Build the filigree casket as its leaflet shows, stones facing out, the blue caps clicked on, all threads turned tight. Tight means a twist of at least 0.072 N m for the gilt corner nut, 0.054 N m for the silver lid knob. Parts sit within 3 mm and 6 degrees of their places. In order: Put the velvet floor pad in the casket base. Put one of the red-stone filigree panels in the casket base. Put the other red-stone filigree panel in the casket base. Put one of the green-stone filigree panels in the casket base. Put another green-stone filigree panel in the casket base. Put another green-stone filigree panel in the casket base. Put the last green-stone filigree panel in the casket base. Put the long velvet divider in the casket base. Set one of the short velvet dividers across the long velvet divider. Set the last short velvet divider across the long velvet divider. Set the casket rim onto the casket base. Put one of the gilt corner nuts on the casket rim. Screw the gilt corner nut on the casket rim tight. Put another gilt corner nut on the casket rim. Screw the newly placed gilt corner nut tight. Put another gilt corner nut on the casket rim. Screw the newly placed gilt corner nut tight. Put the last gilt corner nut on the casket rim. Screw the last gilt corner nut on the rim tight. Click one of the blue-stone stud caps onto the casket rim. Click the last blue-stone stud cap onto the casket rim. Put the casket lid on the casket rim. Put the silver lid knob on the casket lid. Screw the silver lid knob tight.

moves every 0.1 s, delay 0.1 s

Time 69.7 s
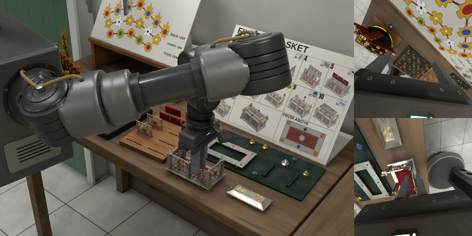C532 R512684485500600500438500421016e534586436 L443629618500600500598500480110e381545599

R496479506
R491483512
R487491518
R482497526500499500500
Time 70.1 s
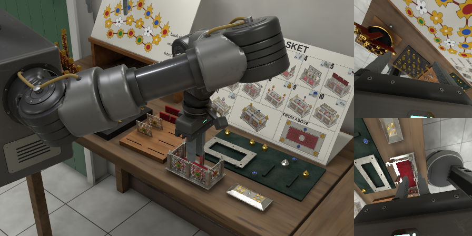C532 R509677490500600500438500421024e532581440 L442628618500600500598500480110e381545599

R478499533
R472500540500499500500e488496551
R468500546e484497556
R464499551500499500500e479498559
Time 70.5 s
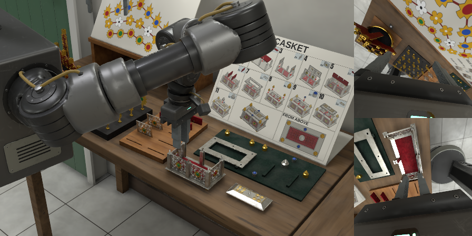C532 R498677507500600500439500420024e528580461 L442629618500600500598500480110e381545599

R463499552500498501500e475499557
R465500548
R470500542501499500500
R475500535
